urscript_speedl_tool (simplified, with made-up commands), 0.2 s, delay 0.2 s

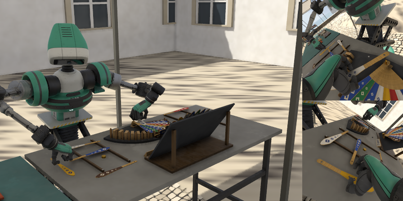R -426 736 1483, -8 99 13, 77 -2 64, 17, tips 17 24 107, 17 70 108, 6 43 74, -10 40 66, -21 39 60. L -81 668 1872, -5 99 13, 94 0 35, 9, tips 18 -29 107, 18 -62 108, 6 -44 68, -10 -41 61, -22 -40 55. Base. Camera 757, 0 28 96, 100 1 0

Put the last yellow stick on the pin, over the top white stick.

right: speedl(in_tool([-0.036, -0.011, 0.045, 0.00, 0.00, -0.02]), a=5)
right: rq_move(208)
right: set_thumb([0.000, 0.000, 0.000])
right: set_index([0.000, 0.000, 0.000])
right: set_middle([0.000, 0.000, 0.000])
right: set_ring([0.000, 0.000, 0.000])
right: set_little([0.000, 0.000, 0.000])
left: speedl(in_tool([-0.011, 0.016, 0.025, 0.03, 0.08, 0.08]), a=5)
left: rq_move(241)
left: set_thumb([0.000, 0.000, 0.000])
left: set_index([0.000, 0.000, 0.000])
left: set_middle([0.000, 0.000, 0.000])
left: set_ring([0.000, 0.000, 0.000])
left: set_little([0.000, 0.000, 0.000])
set_base([0.000, 0.000, 0.00])
